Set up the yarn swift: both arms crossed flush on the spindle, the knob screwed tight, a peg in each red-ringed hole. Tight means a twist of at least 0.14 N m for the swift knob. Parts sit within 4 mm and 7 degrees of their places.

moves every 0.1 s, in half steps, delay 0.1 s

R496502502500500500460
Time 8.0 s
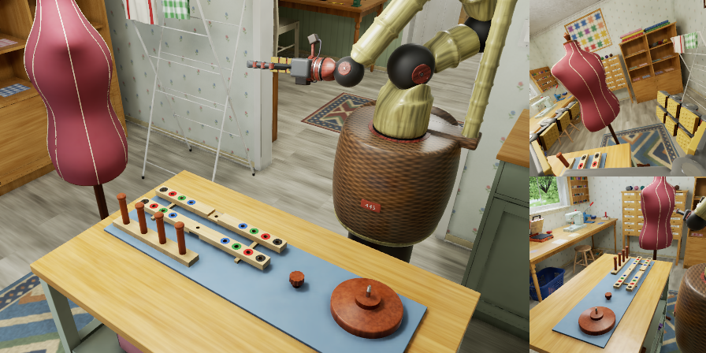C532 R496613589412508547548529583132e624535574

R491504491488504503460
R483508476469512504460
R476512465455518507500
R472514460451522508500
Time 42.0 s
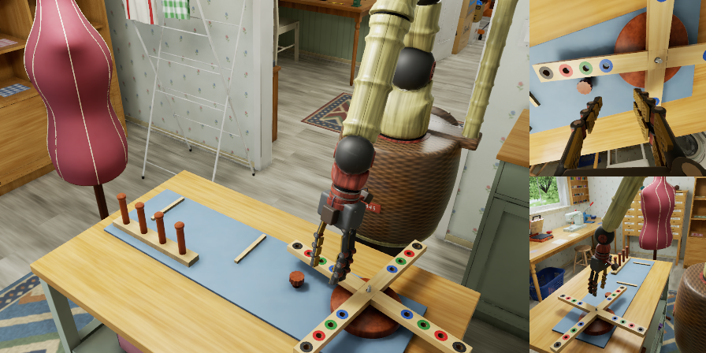C532 R534685453487598487565498424059e571533516

R422516565518508482500
R442526548516506486500
R464534530511504491500
R482530512
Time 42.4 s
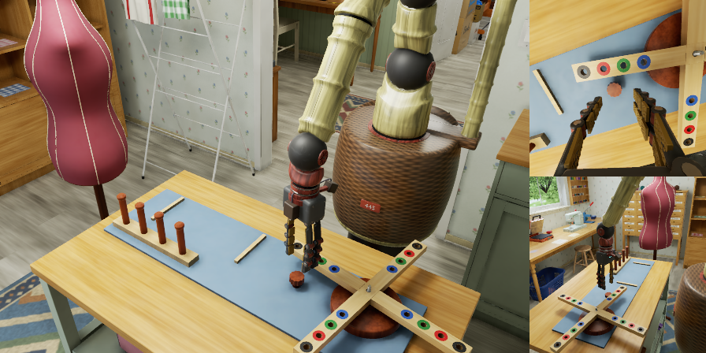C532 R521688464500600498562499421059e558536516

hold
R496502500
hold
hold
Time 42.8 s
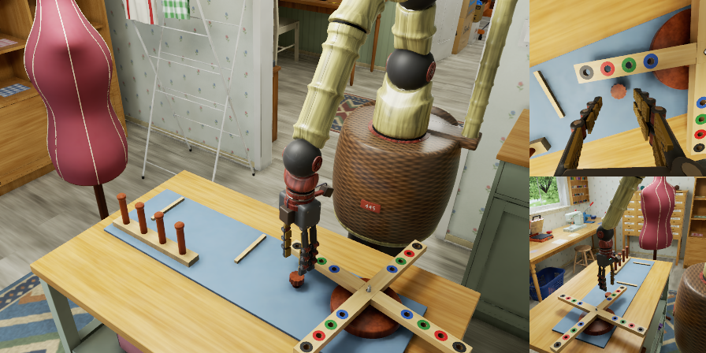C532 R520691465500600500561500421059e555539515

R498520500500514498500
R502538498502528498500
R502550500502534498500
R500546498500532500500
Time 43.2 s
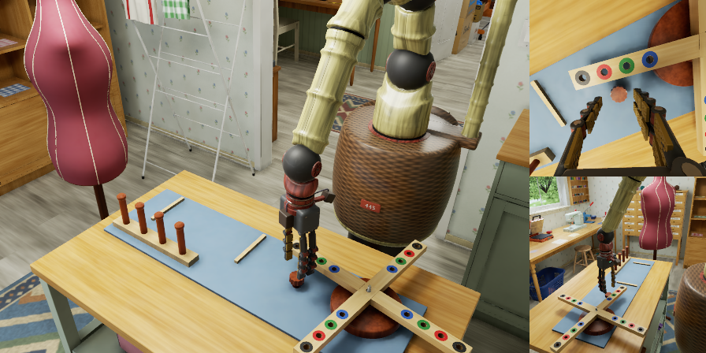C532 R520695466500600501551500414059e554541513

R498542502498522500500
R498536502
R496530500
R498526500
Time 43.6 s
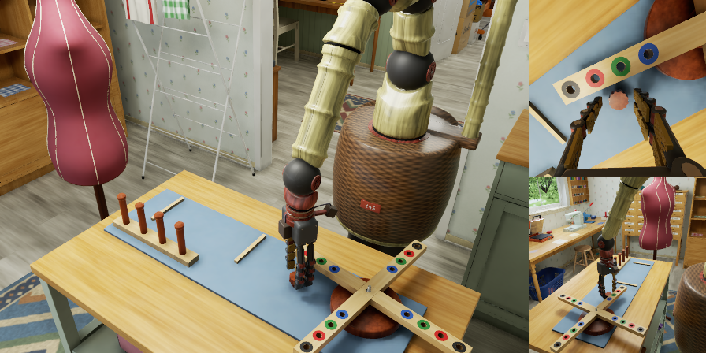C532 R520703466501600500539500408059e551546510

hold
R498508500
hold
hold
hold
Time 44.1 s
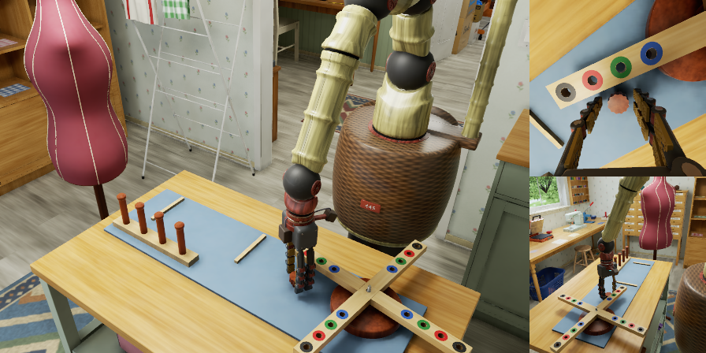C532 R520706466500600500540500408059e551549509

R496502500500500500461
hold
hold
hold
hold
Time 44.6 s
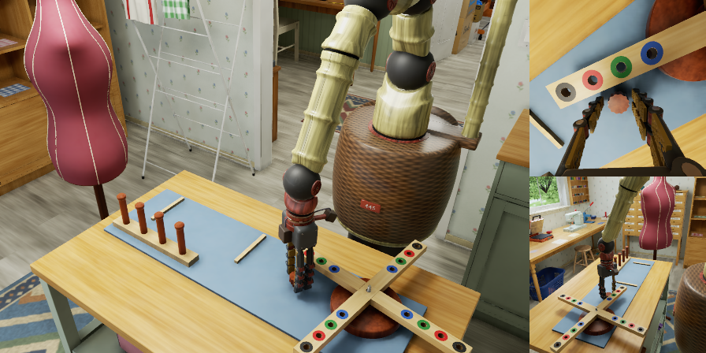C532 R520706466500600500540500408045e551549509

hold
hold
hold
hold
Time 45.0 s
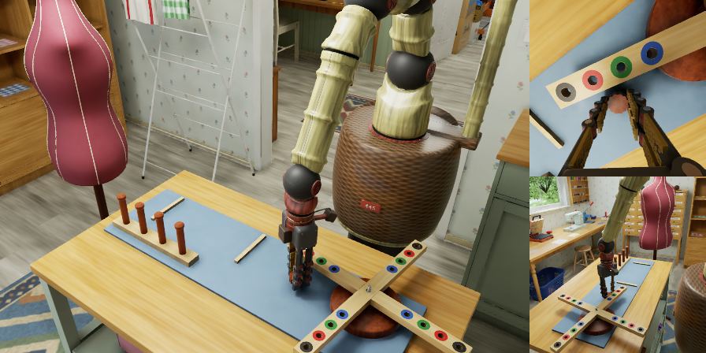C532 R520706466500600500540500408035e551549509

R498500500
hold
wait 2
R496470500
R496440500502496500500
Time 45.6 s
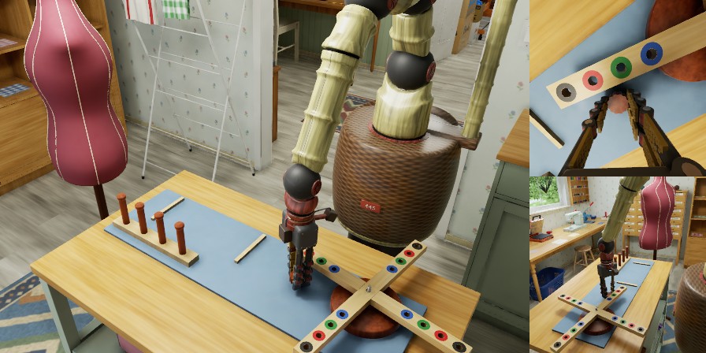C532 R520706466500600500540500408034e551549509

R498428496500482500500
R505442493502468498500
R512454483500460498500
R517460474500460500500
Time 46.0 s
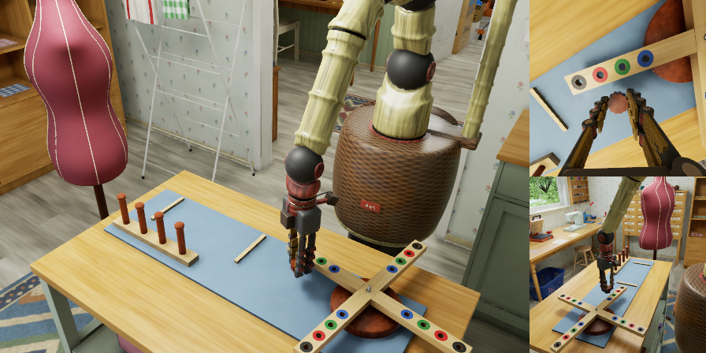C532 R521694465500600500550500413034e555540513

R526472467500460500500
R533478464500460500500
R534486464500458500500
R536490464500458500500
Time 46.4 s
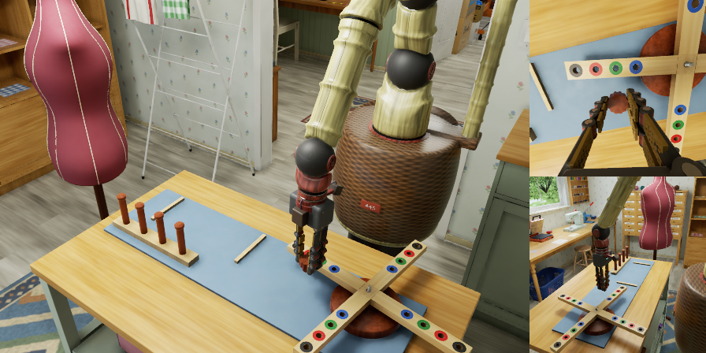C532 R527687459500600500572500431034e560537513

R538492466500458498500
R540492468500460498500
R542490471500460500500
R543490475500460500500
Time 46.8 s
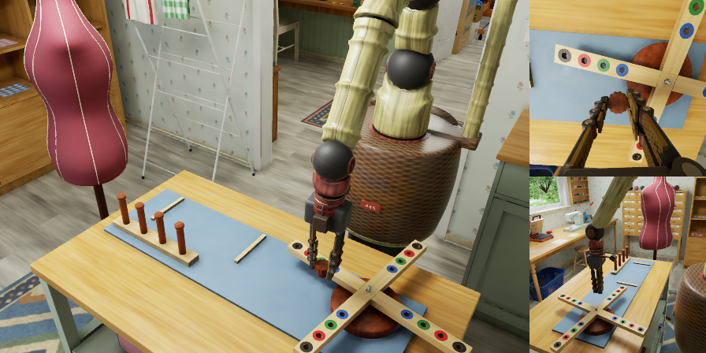C532 R535685452500600500589500455034e564536510

R547490479500460500500
R548492484500460498500
R550492488500460498500
R550492490500458498500
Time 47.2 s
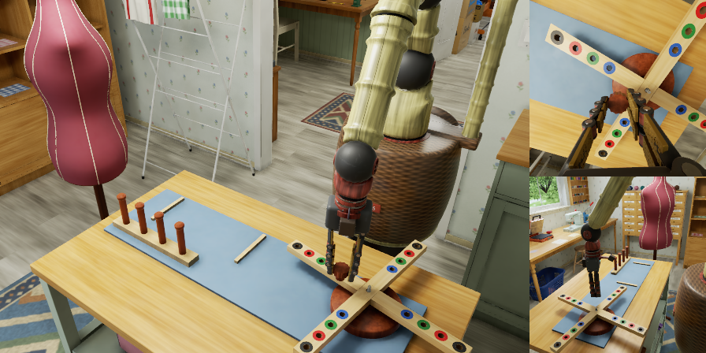C532 R545683448499600501598501482034e570534509

R550494490500458500500
R549498492500460498500
R539510495500468498500
R527520495500476498500
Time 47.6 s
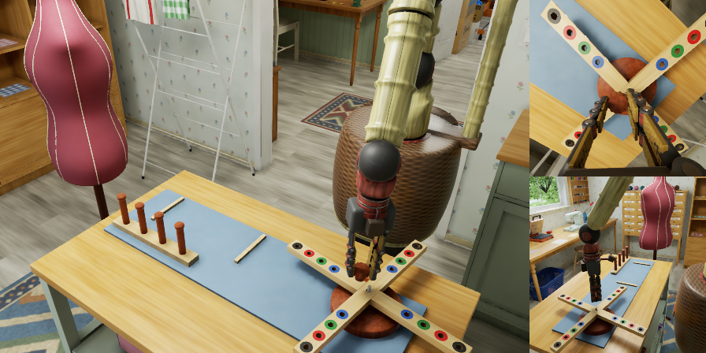C532 R556681446499600501599501511034e576532509

R512520497500484500500
R502512496
R498504500
hold
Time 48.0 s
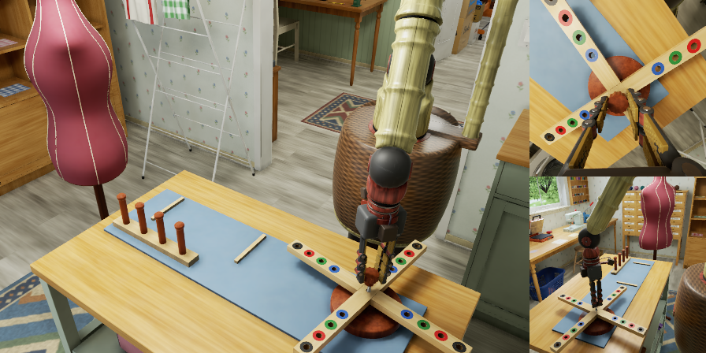C532 R560684446499600500597501523034e577534507

hold
hold
hold
hold
hold
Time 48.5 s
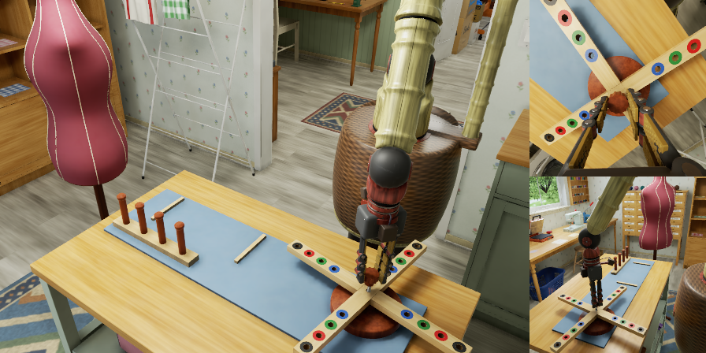C532 R560684446499600500597501523034e577534507

hold
R498504500
R498508502498498498500
R498512502
R496512502
R496512500
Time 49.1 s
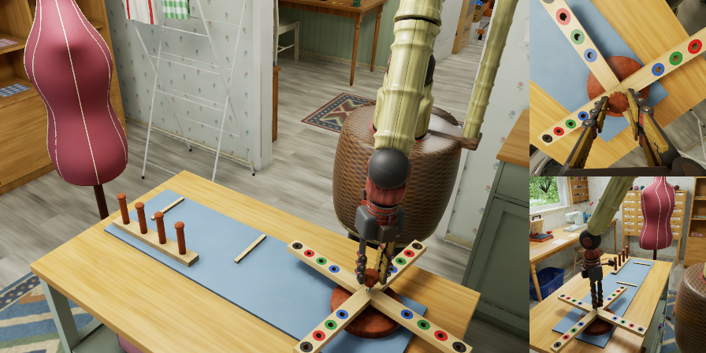C532 R560686446500600500597500524034e577534507

R498512498
R498512500
R498518500
R498520500
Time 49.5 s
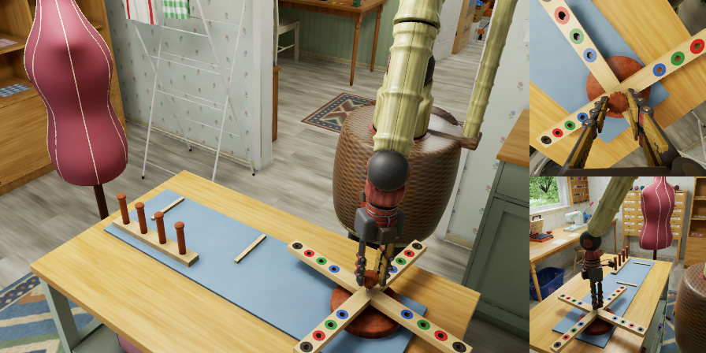C532 R560687446500600500597500524034e577535506

R496500498
hold
R496496500
hold
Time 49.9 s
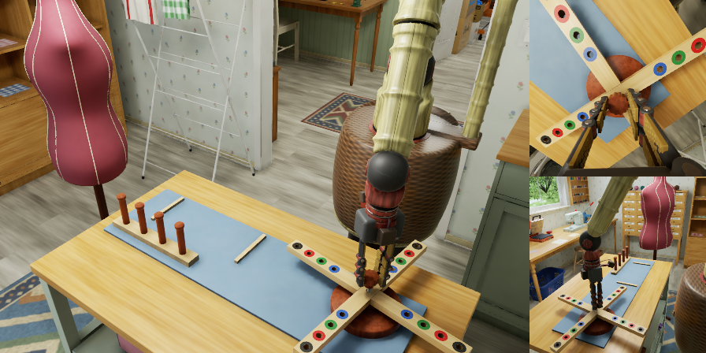C532 R560687445500600500597500524034e577535506

hold
R498500500
R498500500
R498492498
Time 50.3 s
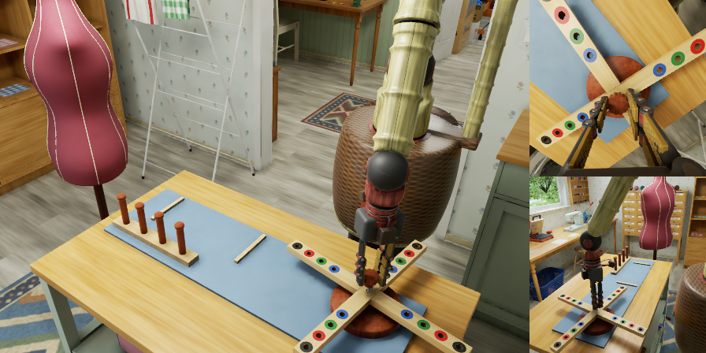C532 R560687446500600500597500524034e577535507

R498484500
R496486500
R496494502
hold
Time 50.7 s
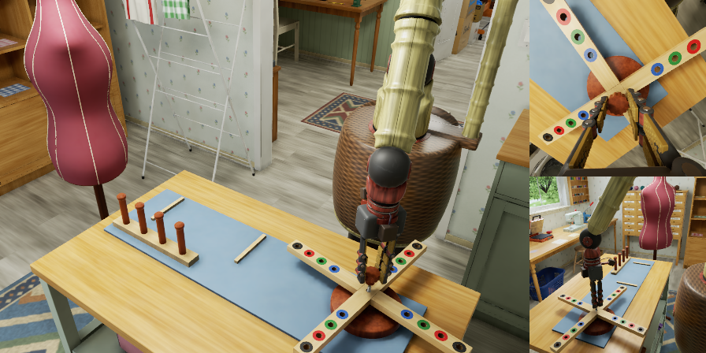C532 R560684446500600500597500524034e577533508

hold
hold
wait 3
R496504500
R496508500500502498500
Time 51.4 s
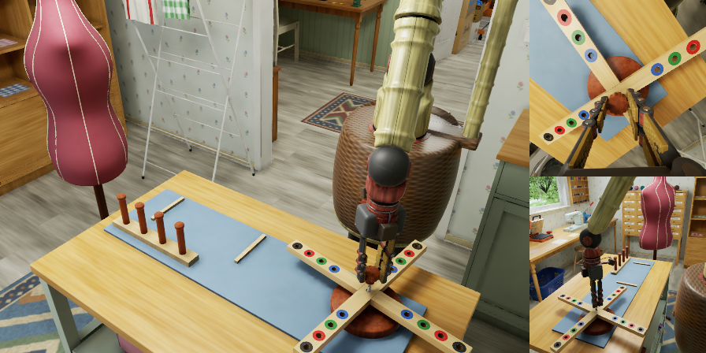C532 R560684446500600500597500524034e577533508

R496512502
R496514502
R498514502
R498514500
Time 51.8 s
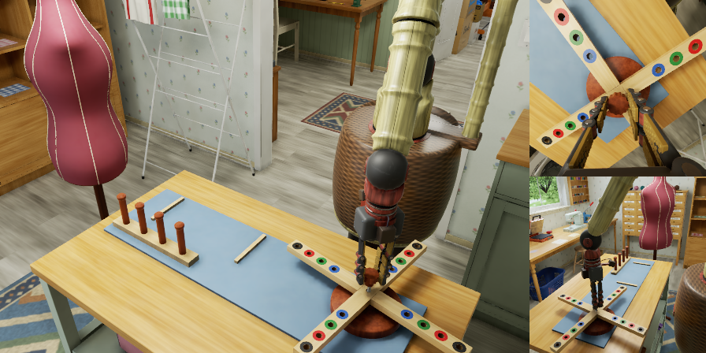C532 R560686446501600500597499523034e576534507

R498512500
R496512500
R496514500
hold
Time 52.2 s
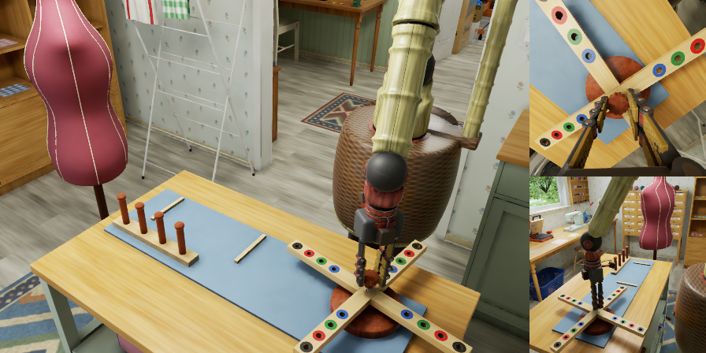C532 R560688446501600499597499523034e576535506

hold
R496502498
hold
hold
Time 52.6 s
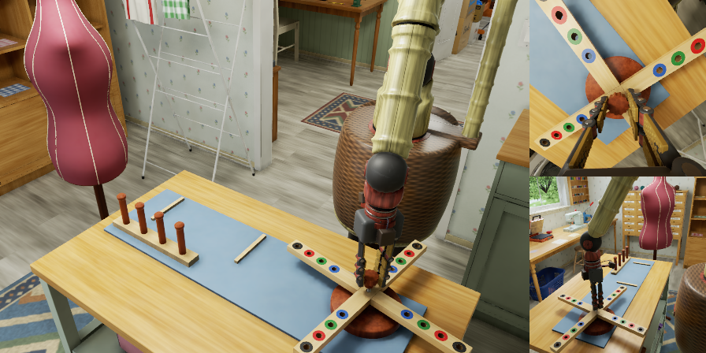C532 R560688446501600500597499523034e576536506

hold
hold
hold
R498488502
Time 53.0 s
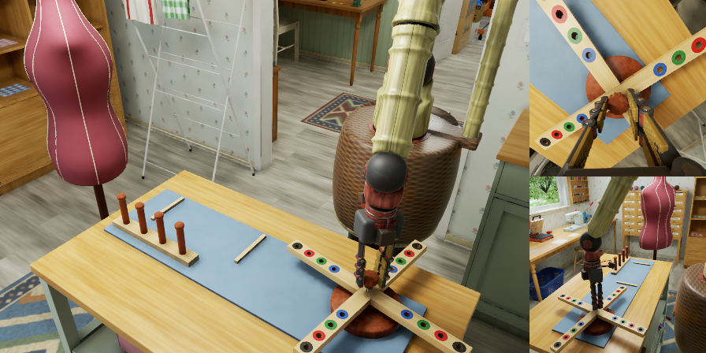C532 R560688446501600499597500523034e576535506

R498478502
R496478500
R496494502502500500500
hold
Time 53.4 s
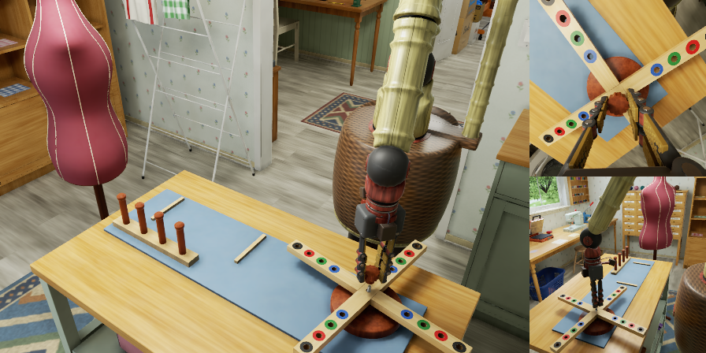C532 R560684447500600500597500523034e577533508

R496502498
hold
hold
hold
hold
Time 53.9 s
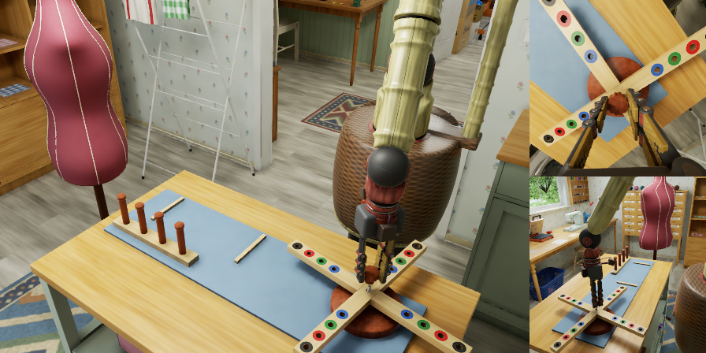C532 R560684446500600500597500523034e577533508

hold
R498504498
R498508500
R498512500498500500500
R496514500
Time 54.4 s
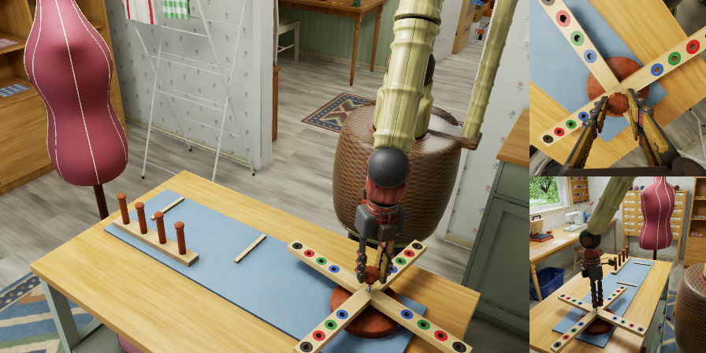C532 R560685446500600500597500523034e577534507

R496514500
R496512500
R496512500
R496512500
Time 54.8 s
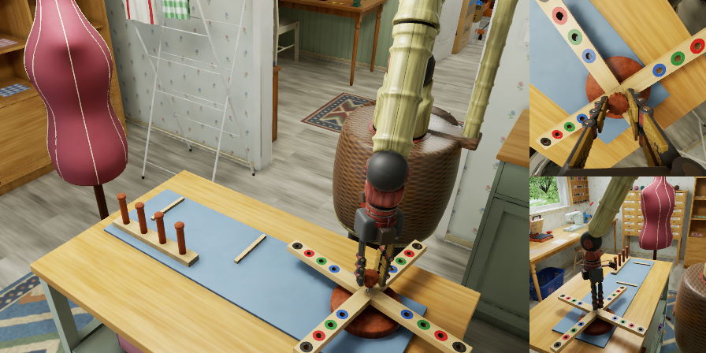C532 R560688446500600499597500523034e576535506

R496512500
hold
hold
R498500500
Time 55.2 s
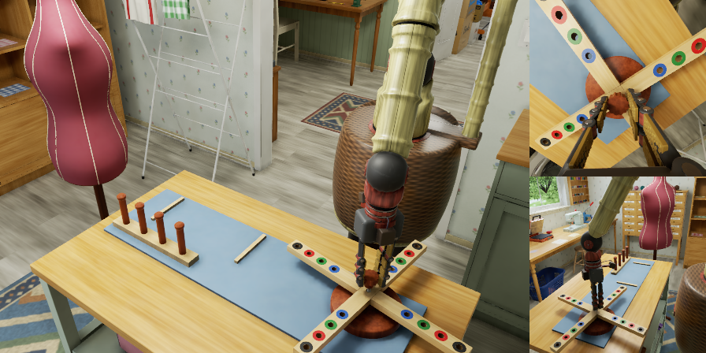C532 R560688446500600499597500523034e576536506

R498490500
R498488500
hold
hold
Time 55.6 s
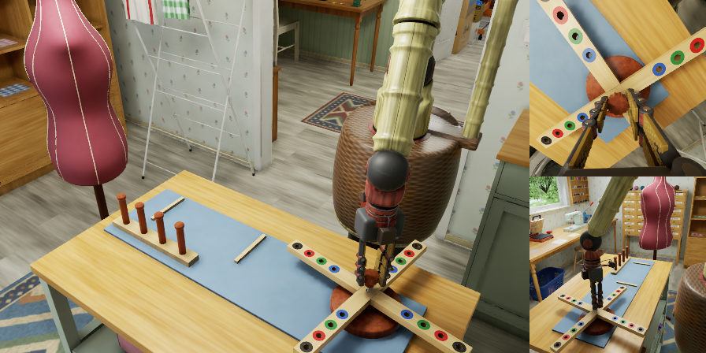C532 R560686446500600499597500523034e577534507

hold
hold
hold
hold
hold
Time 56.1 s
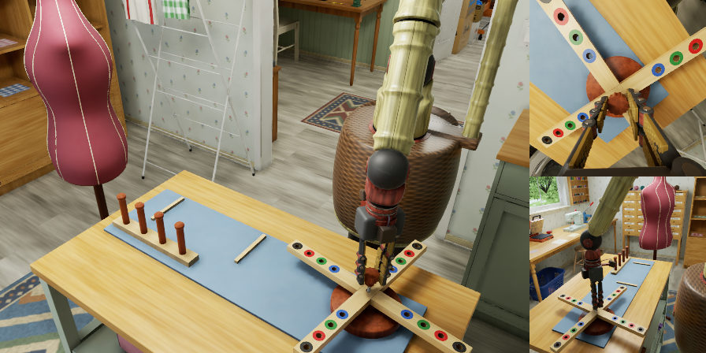C532 R560686446500600499597500523034e577534507

R496502500
R494508501502500500500
R494512501
R496512500
R498510498
R498512500
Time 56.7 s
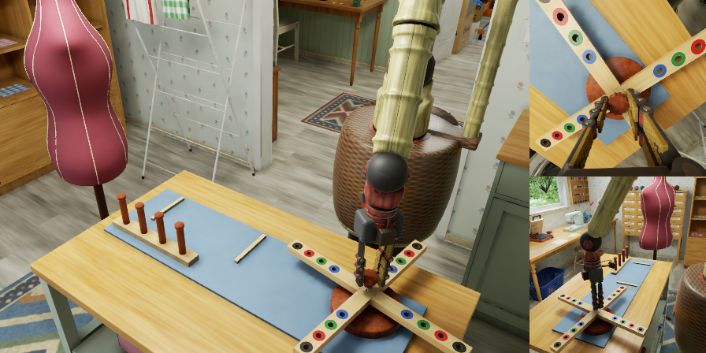C532 R560688446500600500597500523034e576535506

R498514500
hold
hold
R498502500
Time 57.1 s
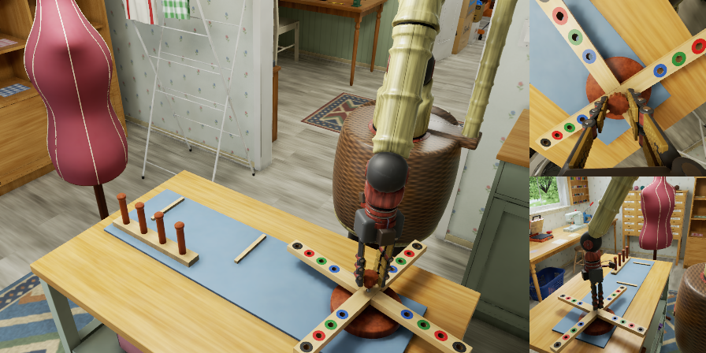C532 R560688446500600500597500523034e576536505

R498492500
R498488500
hold
hold
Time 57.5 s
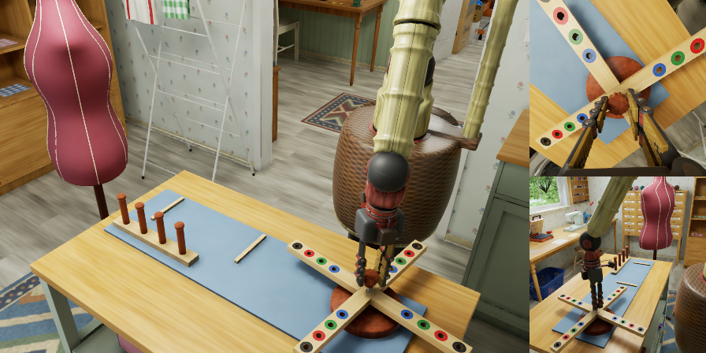C532 R560687446500600500597500523034e577535506

hold
hold
R496504498
R496506496500498498500
